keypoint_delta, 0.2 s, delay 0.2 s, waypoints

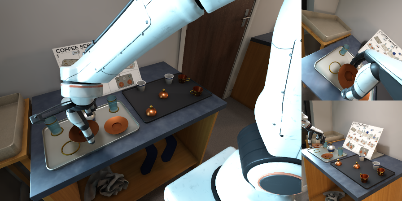R -256 444 396, 1 100 1, -65 0 76, 101, tips 21 6 177, 34 128 178, 8 128 178, -14 60 80, -31 60 72. Base. Camera 1348, -1 62 78, 100 2 0

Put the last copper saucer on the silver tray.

R461511481516500546479499449t500515500i499492500m500493500r500500500l501500500 B500500500
